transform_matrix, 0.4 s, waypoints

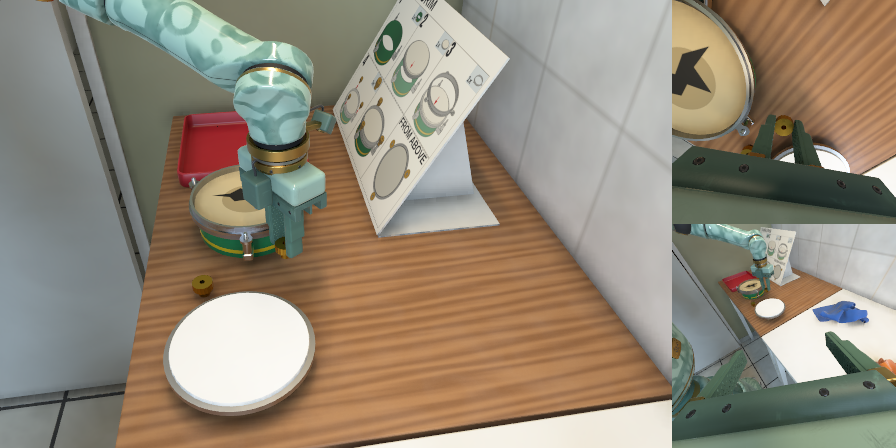R 361 -187 276, 35 81 -47, 94 -34 11, 110. L 497 378 68, 0 1 -100, 67 -74 -1, 24. Base. Camera 570 -143 504, -1 79 -62, 100 2 0
right matrix: 0.069 0.936 0.346 0.361 0.478 -0.336 0.812 -0.187 0.876 0.110 -0.471 0.276; gripper: 0.110
left matrix: 0.740 0.673 0.002 0.497 0.673 -0.740 0.011 0.378 0.008 -0.007 -1.000 0.068; gripper: 0.024
base: 0.000 0.000 0.000

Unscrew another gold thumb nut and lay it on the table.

right matrix: 0.068 0.936 0.346 0.360 0.478 -0.335 0.812 -0.187 0.876 0.110 -0.470 0.276
left matrix: 0.735 0.678 0.008 0.497 0.678 -0.735 0.011 0.378 0.014 -0.002 -1.000 0.024; gripper: 0.015
